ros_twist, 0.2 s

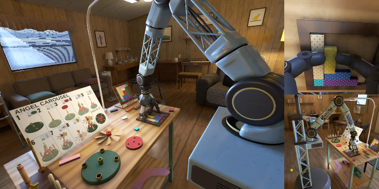R 608 -155 24, 0 -4 -100, 10 -99 4, 17, tips 0 -23 158, 30 106 171, 0 17 160, -30 105 171. Base. Camera 91 484 493, 62 -71 -35, -77 -64 -7

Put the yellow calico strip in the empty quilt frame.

twist: {linear: {x: -0.002, y: 0.001, z: 0.003}, angular: {x: 0.00, y: 0.00, z: 0.00}}
gripper: {position: 0.014}
thumb: {thumb_x: 0.000, thumb_y: -0.008, thumb_z: 0.004}
index: {index_x: 0.000, index_y: 0.000, index_z: 0.000}
middle: {middle_x: 0.000, middle_y: 0.014, middle_z: 0.007}
ring: {ring_x: 0.000, ring_y: 0.000, ring_z: 0.000}
cmd_vel: {linear: {x: 0.000, y: 0.000}, angular: {z: 0.00}}
